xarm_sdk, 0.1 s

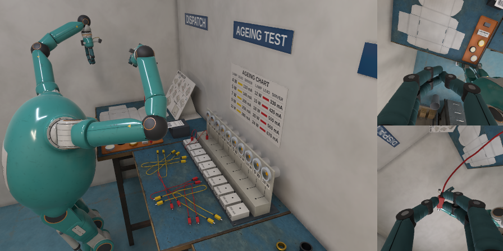R 412 -28 578, 21 96 -18, -56 -3 -83, 6, tips 0 -11 145, 12 14 146, -12 11 147. L 330 511 466, 0 0 -100, 0 -100 0, 0, tips 0 6 145, 12 -3 146, -12 -3 146. Base. Camera -40 -1202 824, 47 76 -45, 84 -54 -3
right.set_servo_cartesian([412.1, -27.5, 577.7, -102.2, 32.0, -18.7])
right.set_gripper_position(41)
right.move_thumb(0.0, -10.7, 144.8)
right.move_index(11.5, 13.6, 145.9)
right.move_middle(-11.5, 11.3, 146.6)
left.set_servo_cartesian([330.0, 511.0, 466.1, -180.0, 0.0, 0.1])
left.set_gripper_position(0)
left.move_thumb(0.0, 5.8, 144.8)
left.move_index(11.5, -3.0, 146.4)
left.move_middle(-11.5, -3.0, 146.4)
base.move(0.0, 0.0, 0.0)

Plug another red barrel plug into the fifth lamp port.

right.set_servo_cartesian([412.1, -27.4, 618.5, -96.5, 29.5, -15.3])
right.set_gripper_position(0)
right.move_thumb(0.0, -0.7, 140.5)
right.move_index(11.5, 6.0, 143.2)
right.move_middle(-11.5, 2.0, 142.9)
left.set_servo_cartesian([330.1, 511.1, 466.7, -180.0, -0.1, 0.1])
left.set_gripper_position(3)
left.move_thumb(0.0, 3.8, 143.9)
left.move_index(11.5, -1.6, 145.9)
left.move_middle(-11.5, -1.6, 145.9)
base.move(0.0, -0.1, 0.0)
